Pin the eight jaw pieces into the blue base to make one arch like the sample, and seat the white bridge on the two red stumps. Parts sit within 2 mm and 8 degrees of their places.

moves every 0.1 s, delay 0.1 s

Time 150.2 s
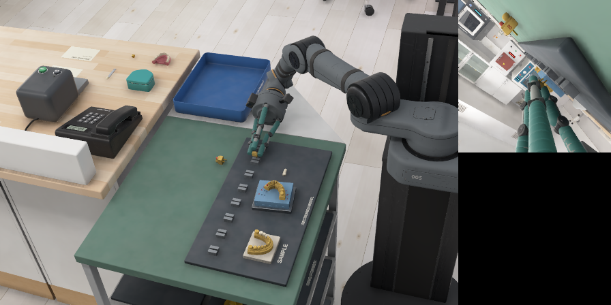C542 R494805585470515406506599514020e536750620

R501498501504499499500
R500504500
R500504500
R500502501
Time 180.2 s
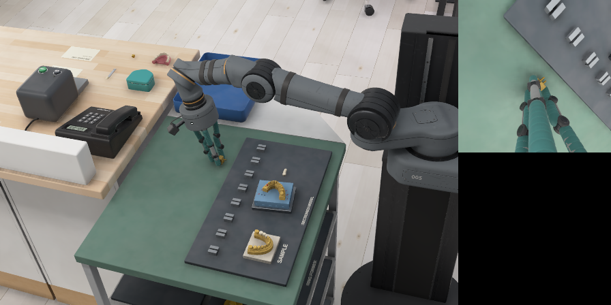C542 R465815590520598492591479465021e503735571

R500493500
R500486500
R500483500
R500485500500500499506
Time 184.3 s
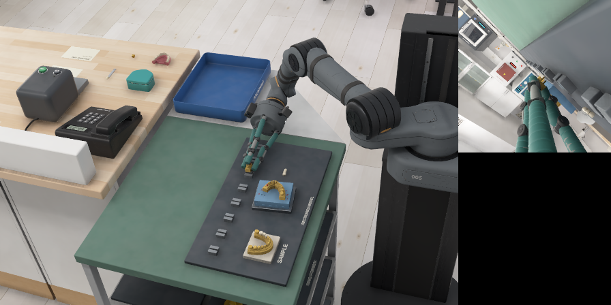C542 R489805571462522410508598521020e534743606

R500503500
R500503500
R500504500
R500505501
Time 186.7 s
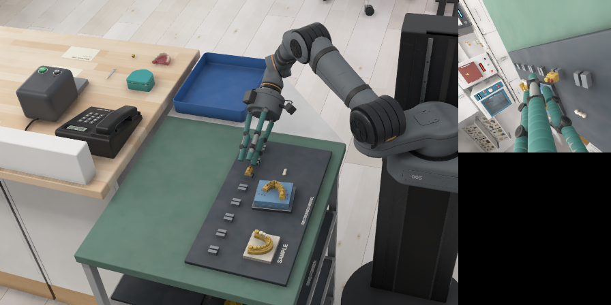C542 R489799571466550420475577558028e535724594

R500500499530479516500
R499501498529477515500
R499501497528475513500
R499501498527474511500
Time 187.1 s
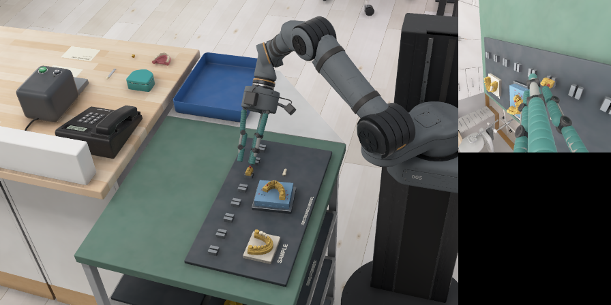C542 R489800570475575439438536570028e536711578

R499501498526472509500
R500502497526470506500
R499502497525469504500
R499502497524469502500
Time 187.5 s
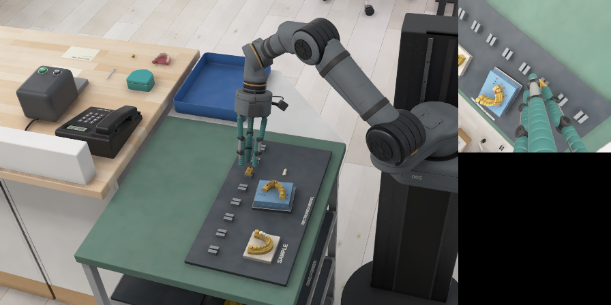C542 R489800569486592464410503543028e535703561

R499503498523468500500e497496464
R499503497522468498500
R499504498517475497500
R499504498511483497500
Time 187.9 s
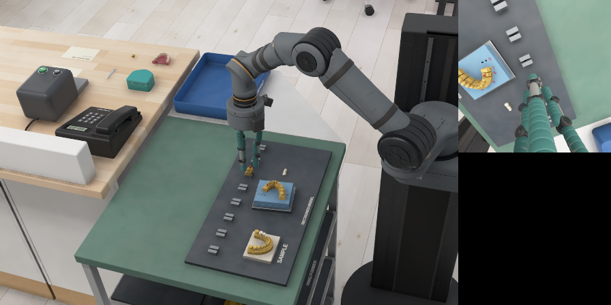C542 R488801567497600493400497496028e534700546

R499502500505491498500
R500500500502498499500
R500500500
hold
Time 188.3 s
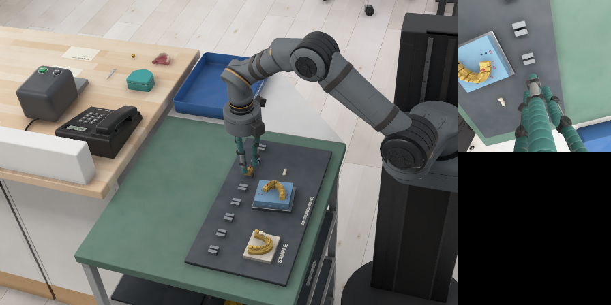C542 R488802567500600500401500485028e533700541

R500501500
R500504500
R500508500
R500514500
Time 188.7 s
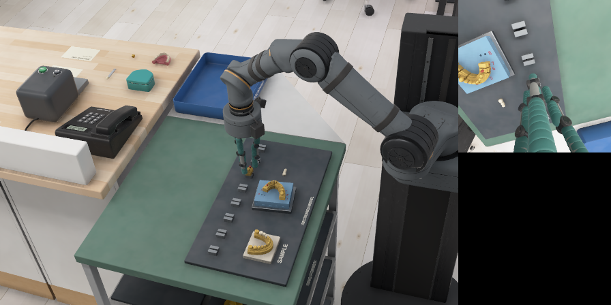C542 R488803567500600500401500485028e532701541

R500517500
R500513500
R500506500
hold
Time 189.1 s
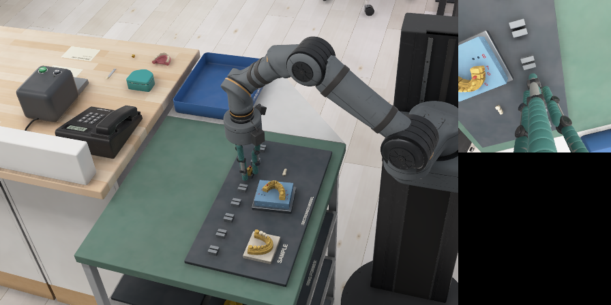C542 R488809568500600500401500485028e531704542

hold
R500500500500500500496
hold
hold
hold
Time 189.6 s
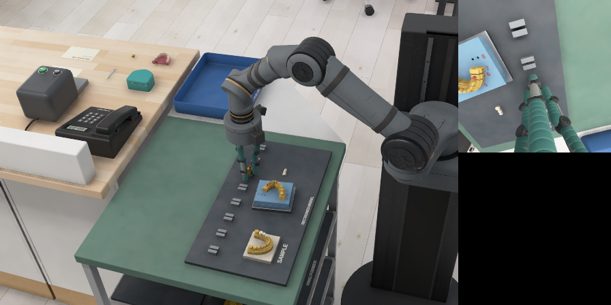C542 R488809568500600500401500485024e531704542

R501500500500500500493
hold
R500500500
hold
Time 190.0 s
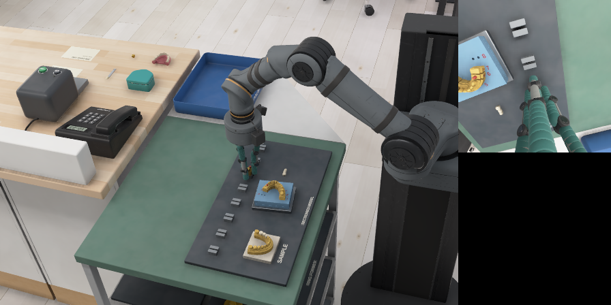C542 R488809568500600500401500485021e531704542

R500500500500500500496
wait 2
R500494500500500500504
R500487498
R503479491
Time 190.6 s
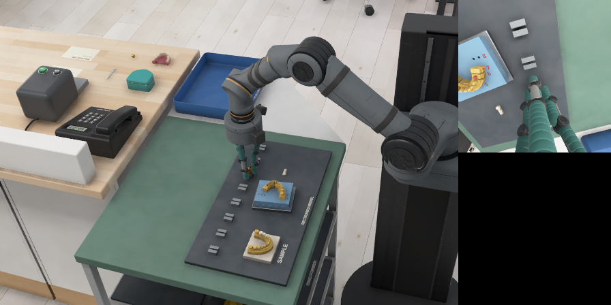C542 R488809568500600500401500485020e531703542

R506474481501500499500
R510476467502500499500
R514483456503500498500
R516487452503500498500
